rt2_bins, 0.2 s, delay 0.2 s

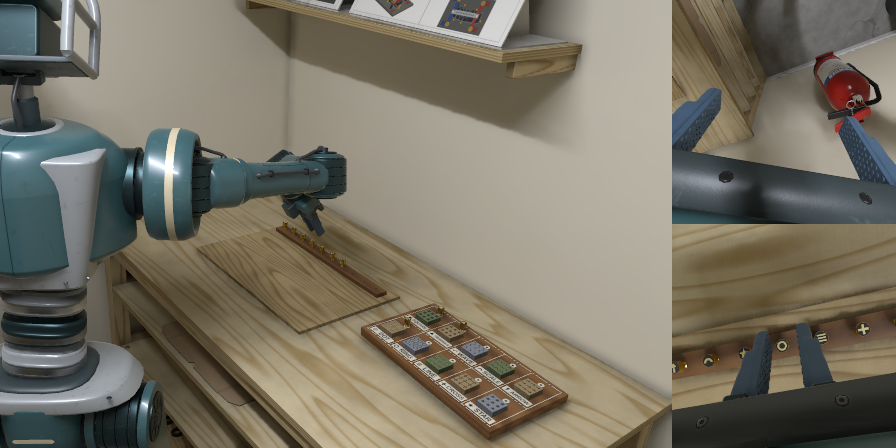R 578 -473 954, 26 -42 -87, -84 -54 1, 24. L 317 156 1373, 0 0 -100, 0 100 0, 110. Base. Camera -1032 -379 1688, 91 -8 -41, -7 -100 5

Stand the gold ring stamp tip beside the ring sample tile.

0 128 128 128 128 128 128 199 128 128 128 128 128 128 0 128 128 128
